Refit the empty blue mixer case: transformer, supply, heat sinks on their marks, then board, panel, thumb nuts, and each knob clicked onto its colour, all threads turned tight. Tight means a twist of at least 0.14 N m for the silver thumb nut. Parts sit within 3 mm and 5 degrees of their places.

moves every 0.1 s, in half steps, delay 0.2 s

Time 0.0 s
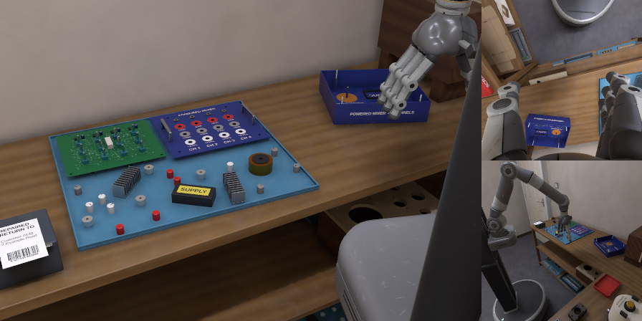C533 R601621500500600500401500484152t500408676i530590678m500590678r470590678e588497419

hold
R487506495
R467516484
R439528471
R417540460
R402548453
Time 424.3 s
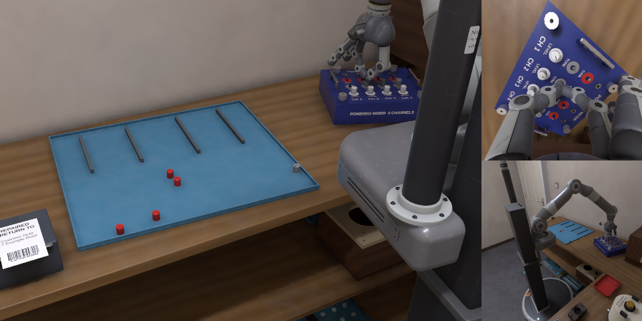C533 R594657610497600504441495580000t500490674i530609670m500507675r470607670e587532526

R467472452500506500500i500508493r500506494
R449492426500508500500t500493501r500504496
R438504409500510500500r500504497
R436504403500510500500
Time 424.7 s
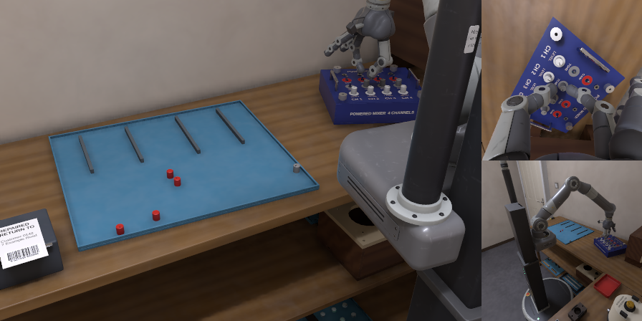C533 R591652604497600504443496582019t500478675i530623658m500520678r470622660e585525521

R435506401497510499500r500503497
R435508401497510499500
R434508400500510500500
R434506400500510500500
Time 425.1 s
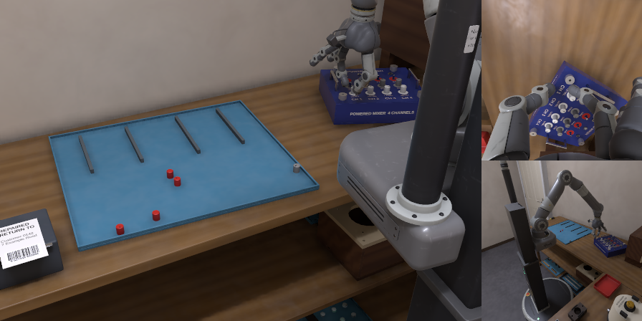C533 R577653583498600504449495586024t500475676i530624657m500523678r470624657e578515509

R433506403497510499500
R433508403497510499500
R435508401498510501500e468482447
R435508401498510501500e469484448
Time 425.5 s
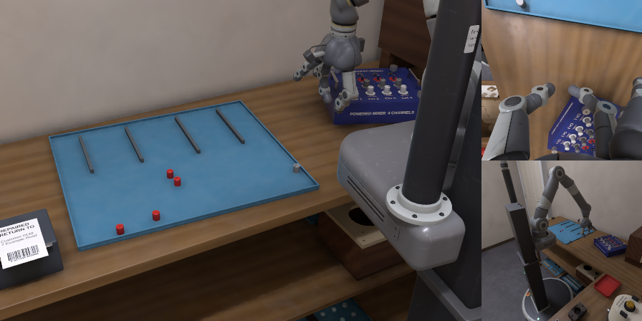C533 R562654561498600505456495590024t500475676i530625657m500523678r470624657e572508496

R433510403498510501500
R436516406498508501500
R450534423500506500500
R465552449500506500500
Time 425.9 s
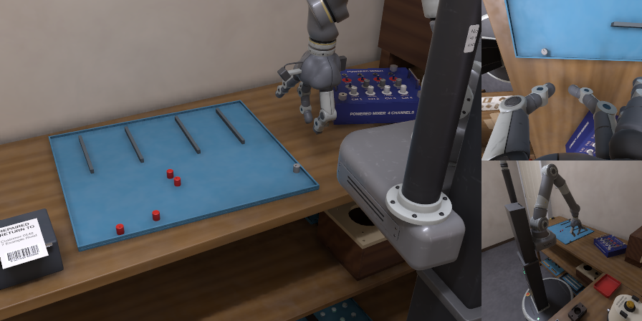C533 R547656539498600505464495593024t500475676i530625657m500523678r470624657e565505484

R482550474
R493538490
R499518498
hold
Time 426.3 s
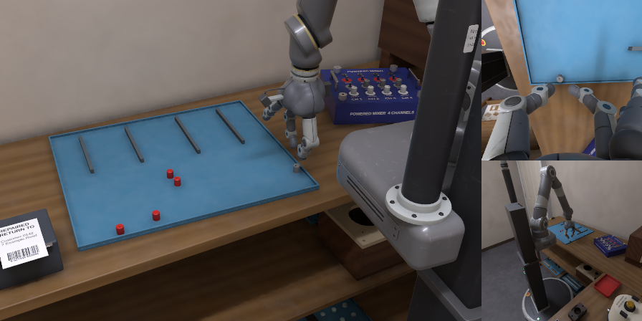C533 R539666526499600505468495595024t500475676i530625657m500523678r470624657e557508484

hold
R502500499
hold
hold
